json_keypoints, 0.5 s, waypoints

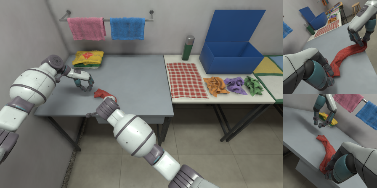R 604 188 816, 8 0 -100, 99 14 8, 0, tips 21 44 155, 31 63 155, 6 61 155. L 749 366 871, -1 1 -100, -42 91 1, 4, tips 21 -46 153, 30 -70 154, 6 -70 154. Base. Head 0 49. Camera 111 0 1543, 66 0 -75, 0 -100 0
{"right": {"points": [593.7, 187.8, 936.0, 593.9, 186.9, 815.6, 613.6, 189.6, 817.3], "thumb": [21.3, 44.4, 154.6], "index": [30.6, 63.4, 155.2], "middle": [5.8, 61.0, 154.8]}, "left": {"points": [749.9, 364.4, 991.2, 744.1, 376.7, 871.3, 754.3, 354.5, 871.0], "thumb": [21.0, -45.6, 153.2], "index": [29.8, -70.4, 154.1], "middle": [5.7, -70.4, 154.3]}, "base": [0.0, 0.0, 0.000], "head": [-0.001, 0.849]}

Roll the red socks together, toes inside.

{"right": {"points": [646.5, 194.2, 935.9, 606.4, 188.1, 822.5, 625.5, 190.7, 817.3], "thumb": [23.2, 63.9, 148.6], "index": [28.9, 51.8, 150.5], "middle": [6.7, 55.8, 152.0]}, "left": {"points": [749.9, 364.7, 992.3, 744.2, 376.9, 872.4, 754.4, 354.8, 872.1], "thumb": [21.8, -45.1, 153.2], "index": [29.8, -70.5, 154.1], "middle": [5.7, -70.5, 154.3]}, "base": [0.2, 0.1, 0.000]}
